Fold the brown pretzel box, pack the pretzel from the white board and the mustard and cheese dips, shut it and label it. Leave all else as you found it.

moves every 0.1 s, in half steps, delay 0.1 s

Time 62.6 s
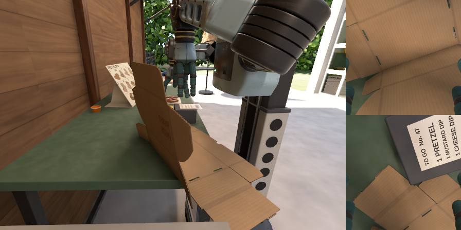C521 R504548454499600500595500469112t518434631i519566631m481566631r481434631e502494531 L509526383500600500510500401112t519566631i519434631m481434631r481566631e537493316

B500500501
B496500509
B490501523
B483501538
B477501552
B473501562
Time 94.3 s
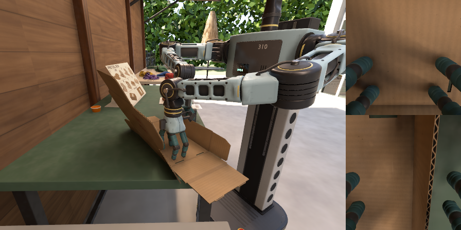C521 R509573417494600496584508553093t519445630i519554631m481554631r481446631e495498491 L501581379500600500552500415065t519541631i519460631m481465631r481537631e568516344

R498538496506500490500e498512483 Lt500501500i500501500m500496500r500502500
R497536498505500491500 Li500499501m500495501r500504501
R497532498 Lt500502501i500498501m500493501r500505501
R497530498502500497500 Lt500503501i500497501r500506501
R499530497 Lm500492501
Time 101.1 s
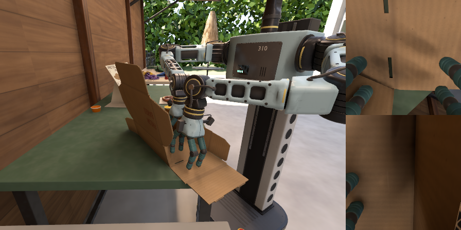C521 R508582416499600499585502553090t518445630i519550632m481552632r481445631e494501487 L511576363486599495553503415076t519546631i519454631m481456631r481546631e584517327

L497502501500500500500m500497500
Lm500497500
L501500498
L513496489502500501500m500497500
L526492476503500502500
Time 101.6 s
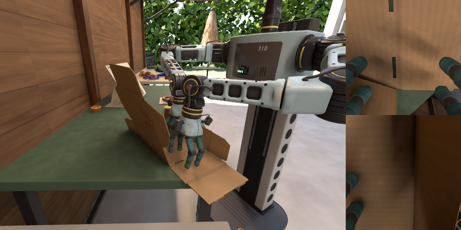C521 R508582416499600499585502553090t518445630i519550632m481552632r481445631e494501488 L510576363486599495553503415076t519546631i519454631m481454631r481546631e584517328

L531488463508500507500m500498499
L535488456514502508500
L556494452519512504500
L581498452519522495500
L603502451519528490500m500501500
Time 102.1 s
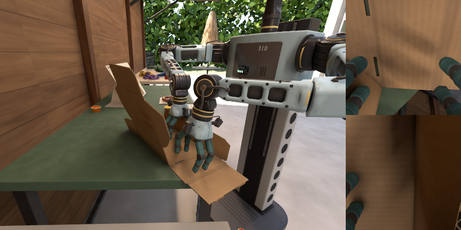C521 R508582416499600499585502553090t518445630i519551632m481552632r481445631e494501488 L516575356483598502551510415076t519546631i519454631m481453631r481546631e594517322

L614502451519532488500
L620502452517532487500m500502501
L624502459517530487500e607474479
L622504485513522489500e600472487
L615504514510514492500
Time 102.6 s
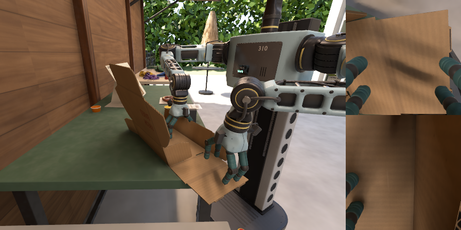C521 R508582416499600499585502553090t518445630i519551632m481552632r481445631e494501488 L538575347490598516534518408076t519546631i519454631m481454631r481546631e616514315

L583502525
hold
hold
hold
hold
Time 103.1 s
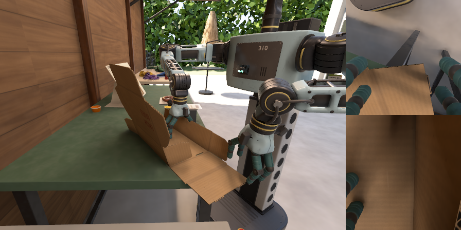C521 R508582416499600499585501553090t518445630i519550632m481552632r481445631e494501488 L553575349494598520529521407076t519546631i519454631m481454631r481546631e628511314

hold
hold
hold
L499502502
L497502501
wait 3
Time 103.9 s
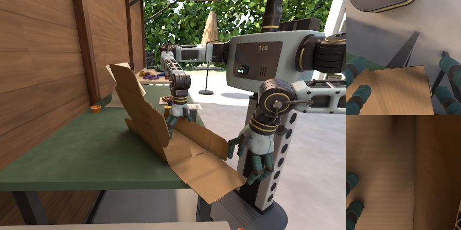C521 R508582416499600499585502553090t518445630i519550632m481552632r481445631e494501488 L554575349495598521529521407076t519546631i519454631m481454631r481546631e628511314

L529502522
L555502544
L557504568
L536504581
L502506584
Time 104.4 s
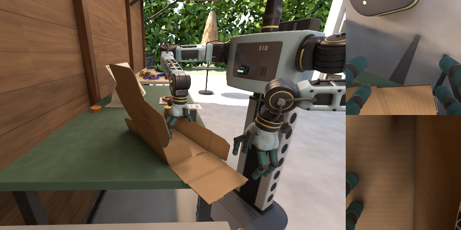C521 R508582416499600499585502553090t518445630i519550632m481552632r481444631e494501488 L560576356494598520529521407076t519546631i519454631m481454631r481546631e632510314

L475506578
L455504545
L445502507
L442500473500500500500
L445500456
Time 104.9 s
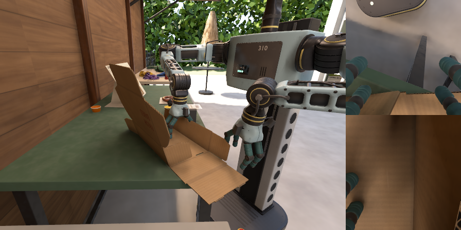C521 R508582416499600499585502553090t518445630i519551632m481552632r481444631e494501487 L555577365495598521529521407076t519546631i519454631m481454631r481546631e623515315

L441500454498496499500
L437500461494492499500e453502505
L429502475492490498500e438500508
L426502492490486497500e428502512
L426504508490484497500m500501499e422510519
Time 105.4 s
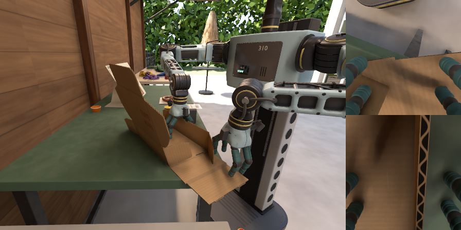C521 R508582416499600499585502553090t518445630i519551632m481552632r481444631e494501488 L543577358496598518533518407076t519546631i519454631m481454631r481546631e615516315

L429502526489484496500e420510523
L437504540488480497500
L446504549485476498500
L457504558486474496500m500499500
L465504563488476497500m500498500
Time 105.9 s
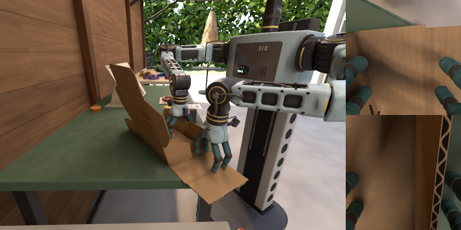C521 R508582416499600499585502553090t518445630i519551632m481552632r481444631e494501488 L530578363497599510545510411076t519546631i519454631m481455631r481546631e599518320

L475502562m500499500
L485502558496490500500
L492500542
hold
hold
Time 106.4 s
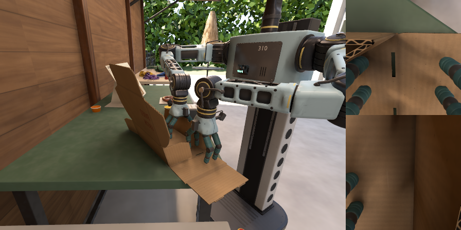C521 R508582416499600499585502553090t518445630i519551632m481552632r481444631e494501487 L526578374497600505554506416075t519546631i519455631m481454631r481546631e588520326

Li500498500
hold
hold
L501500510
L503500518i500498499
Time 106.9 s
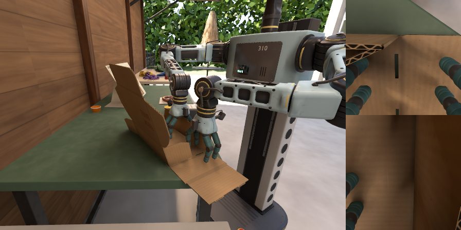C521 R508582416499600499585502553090t518445630i519551632m481552632r481444631e494501488 L526578374497600505553506416075t519546631i519455631m481454631r481546631e588520326

L505502524
L504502525
L502500520
L502500513i500498500
hold
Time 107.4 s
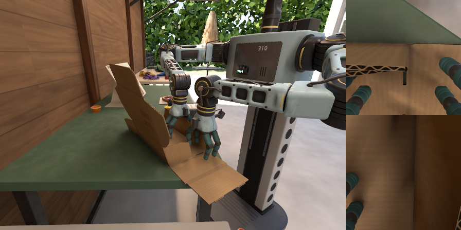C521 R508582416499600499585502553090t518445630i519551632m481552632r481444631e494501488 L527578378497600505553506416076t519546631i519454631m481454631r481546631e587520327

hold
hold
L500500496
L499500467
L498500436500502500500
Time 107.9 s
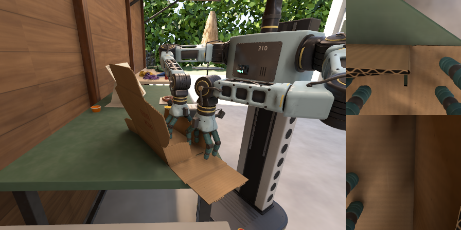C521 R508582416499600499585502553090t518445630i519551632m481552632r481444631e494501488 L527578378497600505553506416077t519546631i519453631m481454631r481546631e587520327

L506498418503510502500i500500501
L522496415510516503500i500501501
L550488414517510510500
L577482411527498518500i500501500
L596476408531486523500
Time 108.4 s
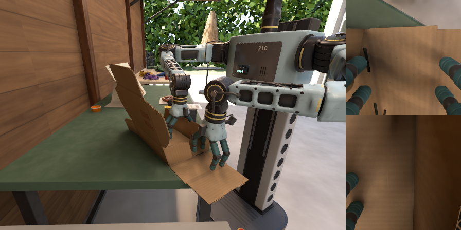C521 R508582416499600499585502553090t518445630i519551632m481552632r481444631e494501488 L531577363495599512548513413077t519546631i519453631m481454631r481546631e598519321

L604474405534480525500
L607480407536480526500
L605492411540480526500
L600518420541482529500
L592542429542482531500
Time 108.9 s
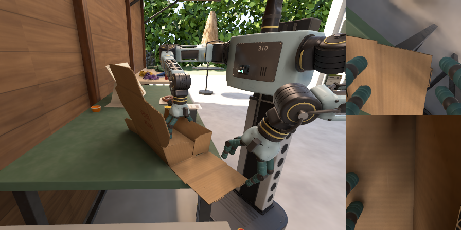C521 R508582416499600499585502553090t518445630i519551632m481552632r481444631e494501488 L551574345475591534553542426076t519546631i519454631m481454631r481546631e635510315

L586564436541482533500
L576578440539484532500
L557588454533486531500
L534596474528490528500
L511600493525494524500
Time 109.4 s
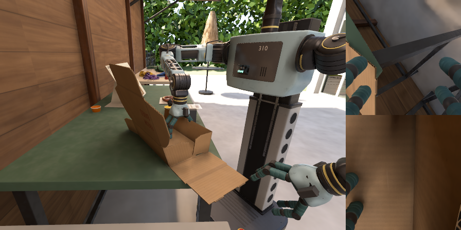C521 R508582416499600499585502553090t518445630i519551632m481552632r481444631e494501488 L566587335453570553547571447076t519546631i519454631m481454631r481546631e652503320

L498598508520498521500
L481582524516498516500
L470560540512498512500
L458534552
L455514557502500504500
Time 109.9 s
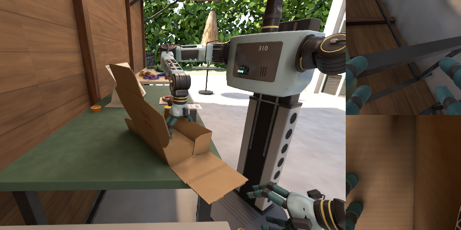C521 R508582416499600499585502553090t518445630i519551632m481552632r481444631e494501488 L564603338444556561538583458076t519546631i519454631m481454631r481546631e645515319

L465502544
L479498527
L490498513
hold
hold
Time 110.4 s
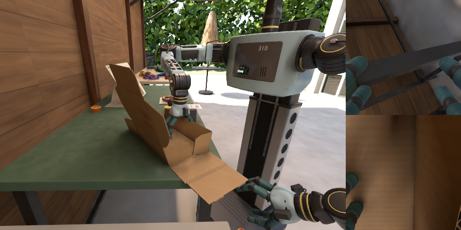C521 R508582416499600499585502553090t518445630i519551632m481552632r481444631e494501488 L559604344444555561537583459076t519546631i519454631m481454631r481546631e642519319

hold
R500522504t500505501i500498500m500496500r500507501 L502470504500502500500
Rt500508501i500492500m500490500r500513501 L504442505502504501500
R498522503t500509502i500491501 L502418504502506501500
Ri500489501m500489501r500513502 L498410503502508501500
Rr500513502 L488408505502520501500
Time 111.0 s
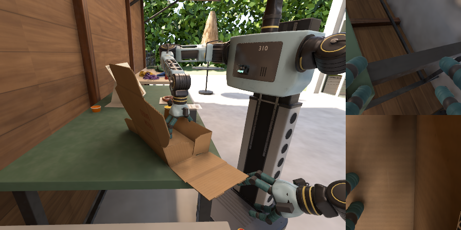C521 R508582416498600499585502553089t518446630i519550631m481550631r481446630e494501487 L559597345444555562536584459076t519546631i519454631m481454631r481546631e645515318

Rt500508501m500493501r500511502 L479408508502534501500m500500501
Rt500506500i500494500m500496500r500508501 L470412512500546500500
Rt500505500i500496500m500498500r500506501 L464416518498552499500
Rt500504501i500497500 L458420520495556497500m500498500
Rt500505501 L452426518493554496500
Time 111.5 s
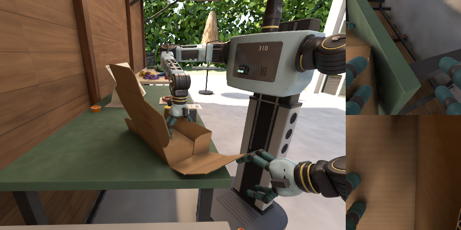C521 R508582416498600499585502553085t518447630i519548631m481548631r481448630e494501488 L556579347458554573526584452076t519546631i519454631m481456632r481546631e644511317

L440442504493540496500
Rt500504501m500499500 L429460486493520496500
Ri500498501r500505501 L423474478497498498500m500497500
L421478477498480499500m500497499
L428476488498466499500m500496499
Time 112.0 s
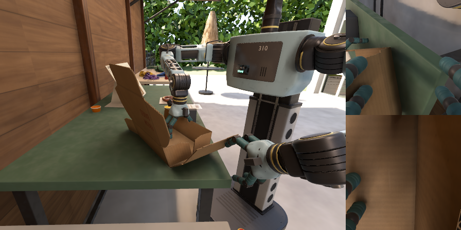C521 R508582416498600499585502553085t518447630i519548631m481548631r481448630e494501488 L545569346477558578516581444076t519546631i519454631m481456632r481546631e630516315

L433470503497458501500
Rr500504501 L444462528496460500500
Rm500499501 L453454549494468499500e505478496
R501522505 L455456566490480497500e487480495
Ri500498500 L455460573490488494500
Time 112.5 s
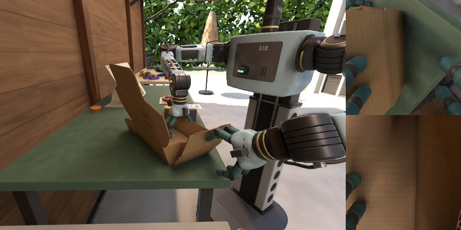C521 R508582416498600499585502553085t518447630i519548631m481548631r481448630e494501487 L533563347461560569529580447076t519546631i519454631m481454631r481546631e628515315

L452468578488494493500
L451474580484498491500
L448486581483500490500
L449500579479500488500
L452518574476500486500
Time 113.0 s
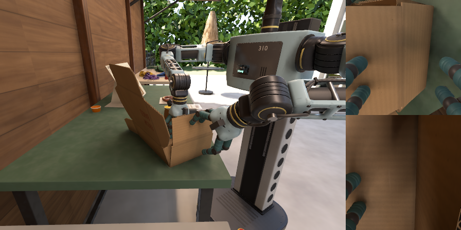C521 R508582416498600499585502553085t518447630i519548631m481548631r481448630e494501487 L523557362461568562536573442076t519546631i519454631m481453631r481546631e619513314

L461532563472500484500m500499501
L476534541464500479500m500500501e419482515
L490528517459498476500m500502501e429470514
L499516502465498480500m500502500
L500508496478498487500
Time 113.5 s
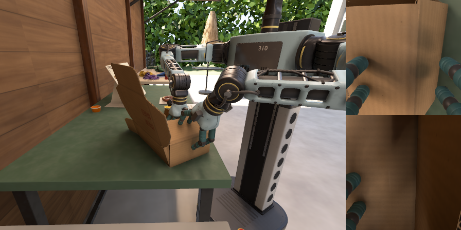C521 R508582416498600499585502553084t518447630i519548631m481548631r481448630e494501487 L517562372471585545545553428076t519546631i519453631m481452631r481546631e601510317

Lm500503500
L499506497
Li500503500m500504500
Li500504500
R501516505t500503501m500500501 Lm500505500
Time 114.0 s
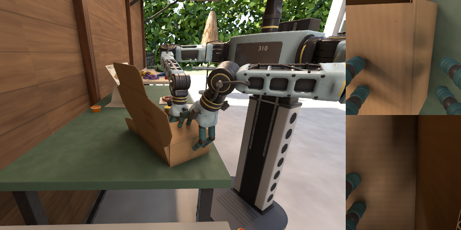C521 R508582416498600499585502553084t518447630i519548631m481548631r481448630e494502487 L517562372474588539547547425078t519546631i519451631m481452631r481546631e600509317

R507482508t500499501i500504501m500504501r500500501 Li500505501
R510442511t500492502i500512502m500512501r500492502 Lm500505500
R514402513t500490501i500518500m500517500r500487501 Li500505501
R515376514t500489500m500514499r500487500e505442524
R505376524501506498500 Li500504500
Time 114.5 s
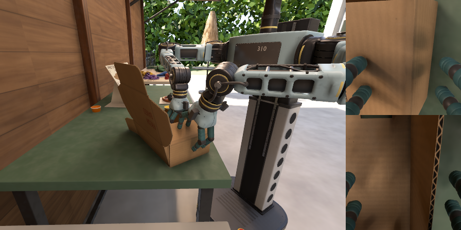C521 R509573417500600500585500553105t518439632i519560632m481560632r481439632e494499489 L517563371475589539548546425076t519546631i519454631m481455631r481546631e600509317

R486384540498516499500 Li500504500
R452406567496532500500i500502500
R423430592496546500500m500501500 Li500504500m500501501
R402446609493554500500
R393454616493560500500e554502622 Lm500500501
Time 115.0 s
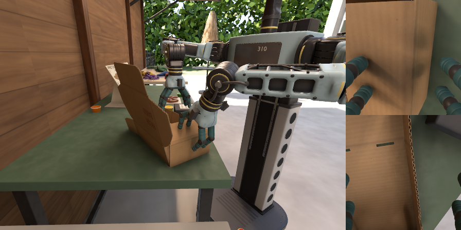C521 R499553430500600496594502534112t518434631i519566631m481566631r481434631e499491508 L517562371474589539548546425075t519546631i519455631m481456631r481546631e600509317

R388456617493562500500
R383458613491564499500 Lm500499500
R373460595488564497500 Li500501501
R361462572483566493500 Lm500499500
R349468537476566486500 Lm500499500
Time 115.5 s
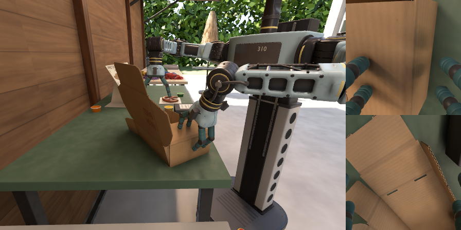C521 R475544450499599489600500492112t518434631i519566631m481566631r481434631e509493525 L517562371474589538548546425074t519546631i519456631m481456631r481546631e600509317

R342474505471564483500 Li500501500m500498500
R340480481467562481500e460490437 Li500499500
R340482465464560482500 Lm500499500
R344486453461558480500
R352494444460556481500
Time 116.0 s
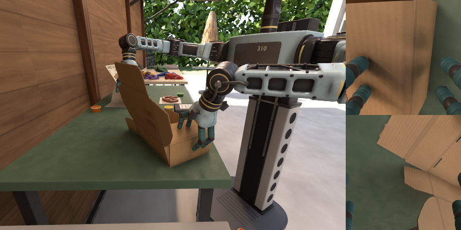C521 R447541447505595470589482458112t518434631i519566631m481566631r481434631e503492517 L517563371475589539548546425075t519546631i519455631m481454631r481546631e600509317

R379516429458548480500
R413542415457538482500 Li500499500
R450562406459528483500
R478574404460522486500
R500570401465516489500
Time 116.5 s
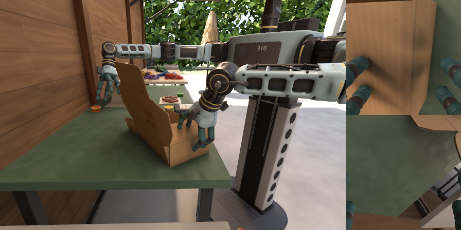C521 R428546432507582444570456444112t518434631i519566631m481566631r481434631e495498494 L517563371475589538548546425075t519546631i519455631m481454631r481546631e600509317

R516560401471512490500 Lm500500499
R530540402e500528468 Li500499500
R540520408e502510485
R550500434498498499500
R556486463504492500500 Lm500500501
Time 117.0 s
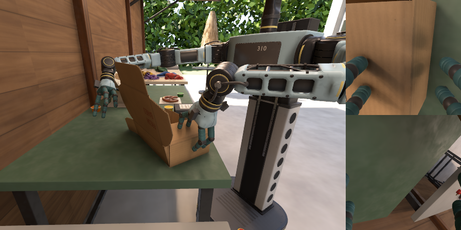C521 R432555411508573432564444448112t518434631i519566631m481566631r481434631e495506486 L517563371475589539548546425076t519546631i519454631m481454630r481546631e600509317

R560478489507486500500
R563476500510484499500
R563478507511482497500
R563482511511482497500
R563486516512482495500 L502500501
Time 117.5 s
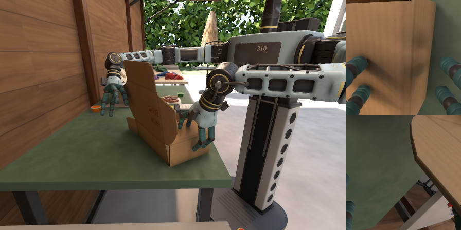C521 R443552410514577437569447450112t518434631i519566631m481566631r481434631e495503492 L517563371475589539548546425076t519546631i519454631m481454631r481546631e600509317

R558490520513484494500 Lm500501500
R541492517510488494500e501484510
R526496511
hold
Li500501500
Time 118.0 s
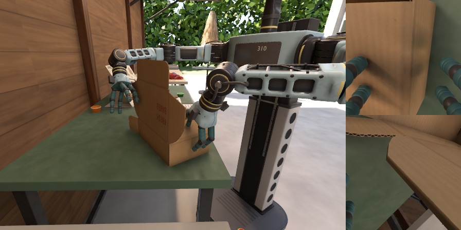C521 R452550413521580444571448453112t518434631i519566631m481566631r481434631e496500497 L517563371475589539548546425076t519546631i519454631m481454631r481546631e600509317

hold
hold
Ri500500499
hold
R503498502 Lm500502499
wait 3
L499506506497502498500t500497497i500505495m500505494r500495495
Ri500501500 L496512511493502496500t500489487i500514484m500516482r500485484
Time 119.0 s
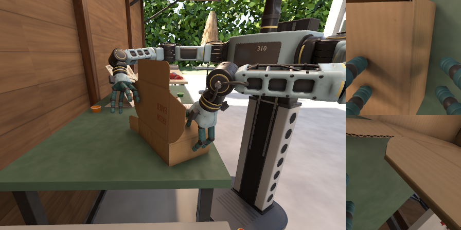C521 R452550413521580444571448453112t518434631i519566631m481566631r481434631e496500497 L517563371475589539548546425076t519546631i519454631m481456630r481546631e600509317

L492522518488502493500t500485483i500518482r500484482
L490530522484502491500t500486484i500516485m500512486r500487485
L491534520481500489500t500490488i500512489m500508490r500492489
L493536517479500488500t500491493i500510493m500507494r500492493
L496536511478500487500t500498499i500504498m500503498r500496498
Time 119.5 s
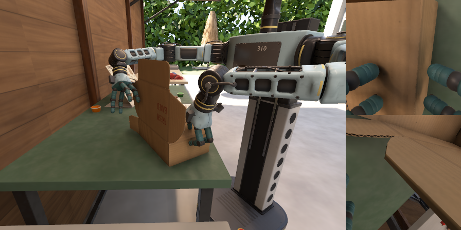C521 R452550413521580444571448453112t518434631i519567631m481566631r481434631e496500497 L515567374480592533549538422041t519528613i519471613m481472612r481528613e594509320

L499534506478500487500t500493497i500512495m500510495r500489495
L501532503478500487500t500491496i500515493m500514493r500486493
L503530499478500487500t500493496i500509495m500510495r500491495
R502498501 L504526498479500488500i500505497m500505498r500495498
L504524498481500489500
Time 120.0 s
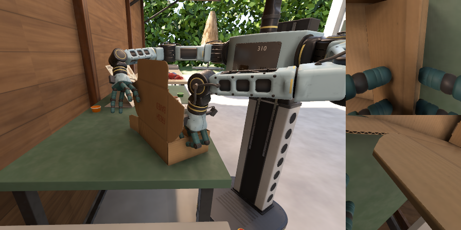C521 R452550413521580444571448453112t518434631i519567631m481566631r481434631e496500497 L515573375488598519552522417019t519519607i519483607m481483606r481517606e585509325

L504522498484500491500t500499499i500501500
L504518498486500492500i500500501m500501501r500499501
L505516496488500493500t500500499i500498502m500499502r500501501
L506514494488500493500t500501500i500496503m500498503r500502502
L506510494490500494500t500502501i500497502m500498502
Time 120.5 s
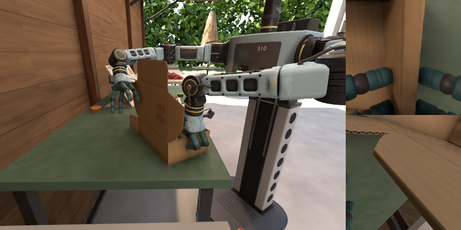C521 R452550413521580444571448453112t518434631i519567631m481566631r481434631e496500497 L515577374495600507553508415019t519519607i519483606m481483606r481517607e580509328

L507506492491500495500t500502501i500497501m500498501r500502501
L507504492493500496500t500502501i500498501m500498501r500502501
hold
Li500499501r500502501
Lm500499501
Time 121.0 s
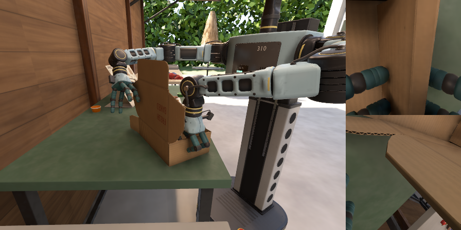C521 R452550413521580444571448453112t518434631i519567631m481566631r481434631e496500497 L516578373498600502553503415025t519521608i519480608m481480607r481520608e579508329

L503500499i500499500
Lt500501501
Li500499500
hold
R498498503t500506500i500493501m500494500r500506500
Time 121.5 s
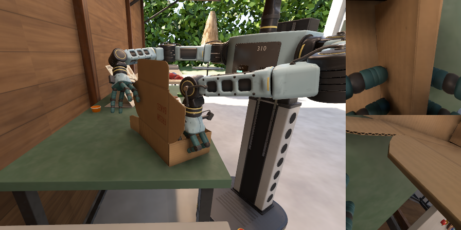C521 R452550413521580444571448453112t518434631i519567631m481566631r481434631e496500497 L516578373499600501553502415027t519522609i519479608m481479608r481521609e579508329

R469498526t500512500i500487501m500488500r500512500
R438494552503502502500
R425478586509508505500t500510499i500489499m500489499r500511499
R430458612517514507500t500501500i500498500m500497500r500503500
R443440633523520511500t500512501i500482501m500481501r500519501e512460544
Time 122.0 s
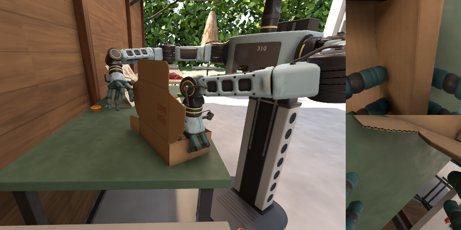C521 R444550420521581445571449451092t518446631i519554632m481554631r481445631e495500495 L516578373498600502553502415028t519522609i519478608m481479608r481522609e579508329

R461430642530524513500t500502500i500497500m500497500r500503500
R503440634536524514500t500514500i500479500m500479500r500521500
R548458616541524513500t500498499i500504499m500504499r500496499
R600488586543520509500
R637510555544516505500i500509499
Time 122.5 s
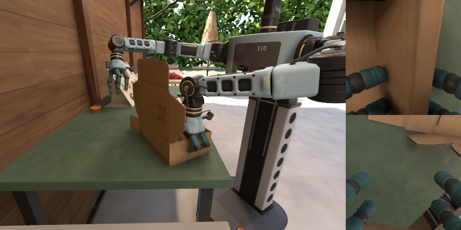C521 R440539448505593462565468431069t518456632i519541632m481541632r481459632e502492514 L516578373499600502553502415028t519522609i519478608m481479608r481522609e579508329

R658526523543512502500e541498568
R663532498538512502500e529496542
R649534462532510500500
R634532430526508499500
R613530402518506497500
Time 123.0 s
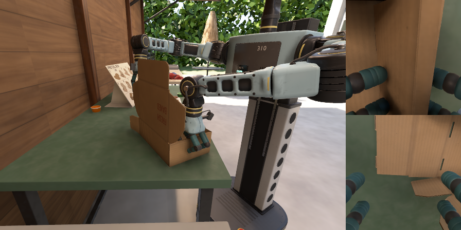C521 R468544450500599487559490420081t518451631i519548631m481548631r481452631e507491522 L516578373499600502553502415028t519522609i519478608m481479608r481522609e579508329

R600528385513506498500
R590526377508506498500
R586524372507506500500e455482383
R584524371507506500500e461482373
R582526372507506500500e469486366
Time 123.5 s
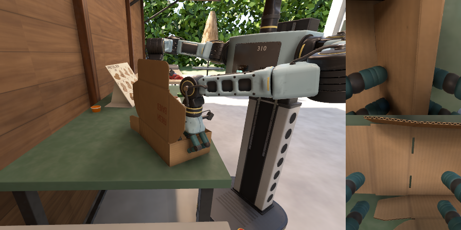C521 R485549430500600496555497417081t518451631i519548631m481548631r481451631e499489508 L516578373499600501553502415028t519522609i519478608m481479608r481522609e579508329

R573538383505506499500e479496370 Li500501500
R556552401503506499500
R528574433
R501592463500502500500
R483602485
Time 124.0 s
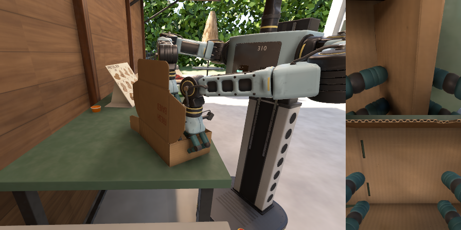C521 R497559408500600501552500414081t518451631i519548631m481548631r481451631e495490482 L516578373498600502553502415028t519522609i519479608m481479608r481522609e579508329

R476602498
R481588501
R487574502
R493562500e500526488
R495554501e501522487
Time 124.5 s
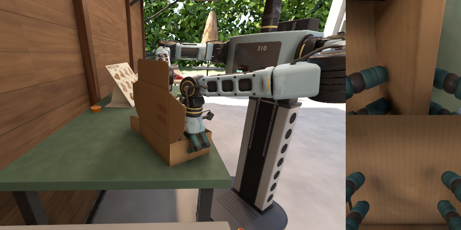C521 R493577407501600501551500414081t518451631i519548631m481548631r481451631e494499479 L516578373498600502553502415028t519523609i519479608m481479608r481522609e579508329

R497538501
hold
hold
Rm500501500
Rr500501500
